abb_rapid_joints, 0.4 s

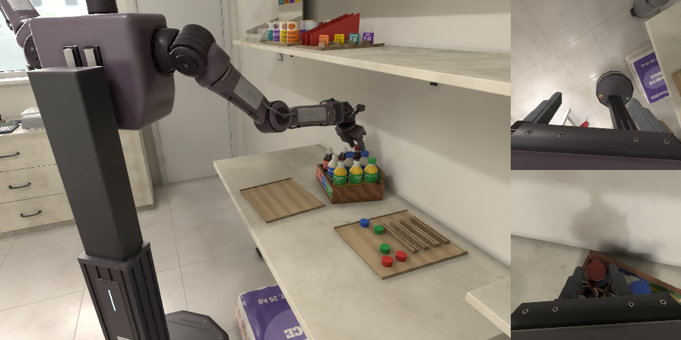R joints 31 33 19 44 -15 -49 24, 609 -666 160, 44 -37 -82, -63 -77 0, 42. L joints -17 137 32 109 -79 44 135, 432 298 507, 0 0 -100, 0 -100 0, 110. Torso joints 935. Base. Camera -700 -606 647, 87 26 -42, 27 -96 -4
T_ROB_R: MoveAbsJ [31.3,32.7,19.2,43.9,-14.8,-48.9,24.2], vmax, fine, tool0;
T_ROB_R: g_MoveTo 42.0;
T_ROB_L: MoveAbsJ [-17.4,137.1,32.4,109.2,-78.7,43.7,134.7], vmax, fine, tool0;
T_ROB_L: g_MoveTo 110.0;
Set_torso [935.4];
Set_base [0.0,0.0,0.0];

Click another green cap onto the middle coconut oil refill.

T_ROB_R: MoveAbsJ [28.3,32.5,22.1,51.2,-16.7,-54.0,26.0], vmax, fine, tool0;
T_ROB_L: MoveAbsJ [-17.4,137.0,32.4,109.2,-78.7,43.6,134.7], vmax, fine, tool0;
Set_base [-0.2,0.1,0.0];
